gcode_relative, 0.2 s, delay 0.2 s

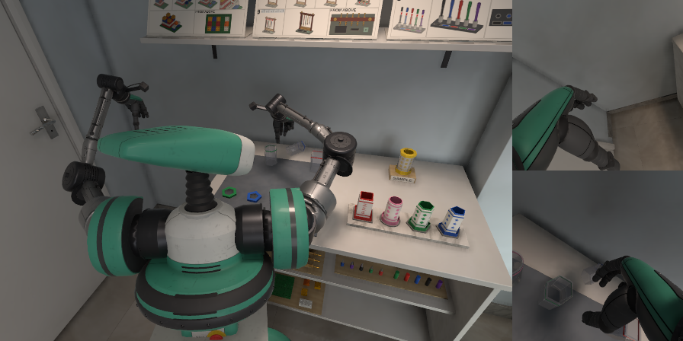R 716 -238 157, -1 0 -100, 92 -39 0, 52, tips 15 14 125, 24 81 126, 6 80 126, -10 40 66, -21 39 59. L 669 328 286, 0 0 -100, -100 0 0, 96, tips 15 12 123, 21 -106 124, 4 -106 125, -13 -107 122, -28 -104 102. Base. Camera -386 -146 784, 81 2 -59, -1 -100 -5

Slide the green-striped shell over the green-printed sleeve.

T1 G91 G1 X5.0 Y9.3 Z-11.0 A0.0 B0.0 C0.0 S63.9
